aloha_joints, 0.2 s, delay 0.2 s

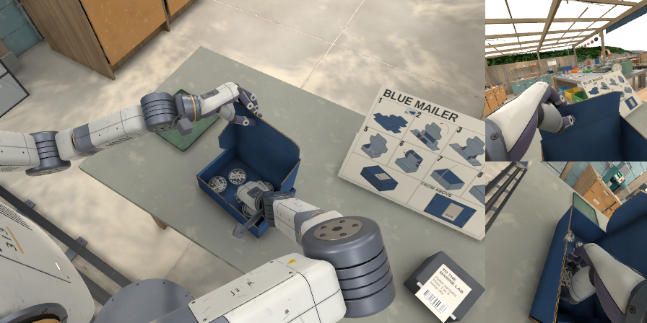R joints 83 22 -142 82 11 7 67, 500 -82 798, 4 -1 -100, 23 97 0, 46, tips 15 14 124, 22 74 125, 4 77 125, -12 70 122, -28 72 109. L joints 23 19 -36 108 6 -38 51, 604 -3 1060, 46 -57 -68, -82 1 -57, 4, tips 16 -34 125, 21 -54 127, 4 -52 125, -12 -51 122, -28 -52 109. Torso joints 806. Base. Camera 227 -311 1656, 38 35 -86, 67 -74 -1
[0.401, 0.325, -0.636, 1.881, 0.106, -0.666, 0.898, 0.04, 0.016, -0.034, 0.125, 0.021, -0.054, 0.127, 0.004, -0.052, 0.125, -0.012, -0.051, 0.122, -0.028, -0.052, 0.109, 1.451, 0.389, -2.473, 1.437, 0.189, 0.117, 1.165, 0.48, 0.015, 0.014, 0.124, 0.022, 0.074, 0.125, 0.004, 0.077, 0.125, -0.012, 0.070, 0.122, -0.028, 0.072, 0.109, 0.806, 0.000, 0.000, 0.000]

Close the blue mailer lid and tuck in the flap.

[0.257, 0.239, -0.557, 1.759, -0.158, -0.245, 0.850, 0.00, 0.019, -0.075, 0.106, 0.019, -0.031, 0.116, 0.005, -0.046, 0.120, -0.011, -0.043, 0.120, -0.028, -0.049, 0.109, 1.431, 0.383, -2.473, 1.408, 0.187, 0.133, 1.162, 0.33, 0.016, 0.035, 0.120, 0.021, 0.065, 0.123, 0.004, 0.070, 0.124, -0.012, 0.069, 0.122, -0.028, 0.072, 0.109, 0.805, 0.000, 0.000, 0.000]
